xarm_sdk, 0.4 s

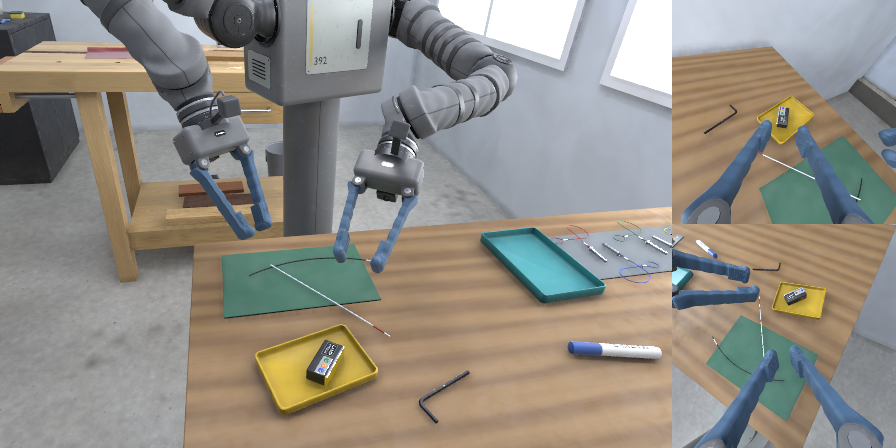R 442 -399 125, 57 15 -81, 25 -97 0, 18. L 582 -305 120, 43 -70 -57, -85 -53 0, 39. Camera 965 -655 476, -67 53 -51, 59 80 6
right.set_servo_cartesian([442.1, -399.0, 124.7, 180.0, -36.2, 14.6])
right.set_gripper_position(123)
left.set_servo_cartesian([582.0, -305.2, 119.5, -179.8, -55.0, -58.5])
left.set_gripper_position(264)

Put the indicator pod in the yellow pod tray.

finish()
